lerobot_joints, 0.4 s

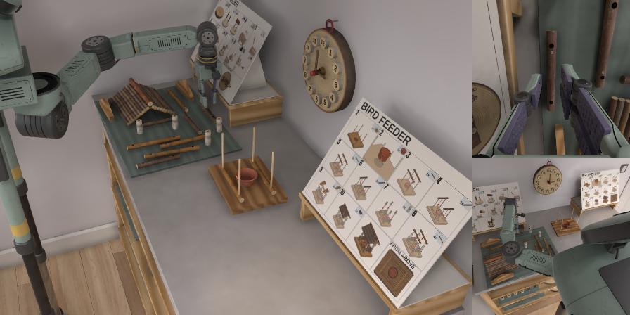R joints -60 95 85 76 86 97 70, 788 218 75, -1 0 -100, -100 -4 1, 25. Torso joints 603. Base. Camera 233 -1357 982, 32 76 -57, 92 -38 1
{"j1.pos": -59.5, "j2.pos": 95.4, "j3.pos": 84.7, "j4.pos": 76.4, "j5.pos": 85.9, "j6.pos": 96.7, "j7.pos": 70.5, "grip.pos": 20, "t1.pos": 603.4, "forward.pos": 0.0, "left.pos": 0.0, "turn_left.pos": 0.0}

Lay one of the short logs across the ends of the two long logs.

{"j1.pos": -60.1, "j2.pos": 92.2, "j3.pos": 87.5, "j4.pos": 78.2, "j5.pos": 88.6, "j6.pos": 93.1, "j7.pos": 69.7, "grip.pos": 20, "t1.pos": 603.4, "forward.pos": 0.0, "left.pos": 0.1, "turn_left.pos": 0.0}
